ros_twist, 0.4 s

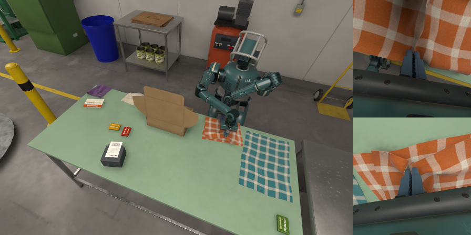R 523 13 853, 1 0 -100, 20 -98 0, 3. L 383 -39 837, 20 3 -98, 13 -99 0, 3. Base. Camera 1365 -72 1857, -64 -22 -74, -35 94 2

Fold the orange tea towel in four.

right_twist: {linear: {x: 0.000, y: 0.000, z: 0.000}, angular: {x: 0.00, y: 0.00, z: 0.00}}
right_gripper: {position: 0.048}
left_twist: {linear: {x: 0.000, y: 0.000, z: 0.000}, angular: {x: 0.00, y: 0.00, z: 0.00}}
left_gripper: {position: 0.006}
cmd_vel: {linear: {x: 0.000, y: 0.000}, angular: {z: 0.000}}
